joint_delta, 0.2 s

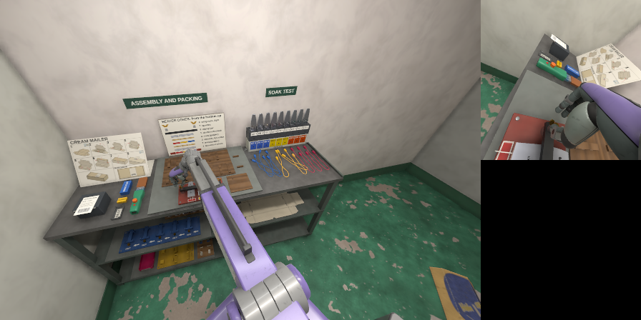R joints 13 88 170 32 -69 -63, 756 -63 906, 0 0 -100, 74 68 0, 23, tips 15 28 122, 21 67 123, 4 67 123, -12 68 119, -28 69 108. Torso joints 626. Base. Camera 21 114 1618, 59 -52 -62, -66 -75 0

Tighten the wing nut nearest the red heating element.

R501492503504497482501t500500500i500500500m500500500r499500500 B500500500
